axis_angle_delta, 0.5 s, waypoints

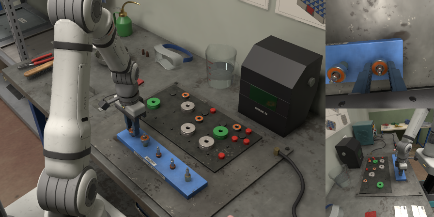R 424 202 956, 1 0 -100, 11 99 0, 27. Base. Camera -208 -612 1823, 55 57 -61, 69 -72 -5

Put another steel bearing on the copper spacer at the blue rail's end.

position: 0.0 0.0 0.0; rotation: 0.38 0.91 0.17 0.1; gripper: 4.0
base: 0.0 0.0 0.0
